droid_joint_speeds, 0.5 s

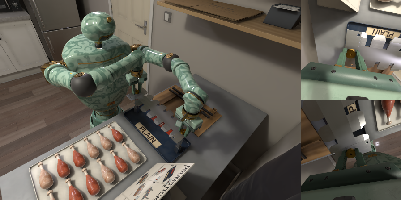R joints 118 -9 -85 101 -110 109 77, 307 115 183, 0 -1 -100, -2 -100 1, 26. L joints 117 10 -110 40 -104 111 -96, 665 157 183, 0 0 -100, -100 -5 0, 26. Torso joints 243. Base. Camera 901 -226 754, -58 44 -68, 56 83 6

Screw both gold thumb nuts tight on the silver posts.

[-0.14, -0.02, 0.10, 0.00, -0.22, 0.21, 1.79, 1.00, 0.02, -0.01, -0.07, 0.01, 0.08, -0.04, -1.67, 1.00, 0.000, 0.000, 0.000, 0.000]
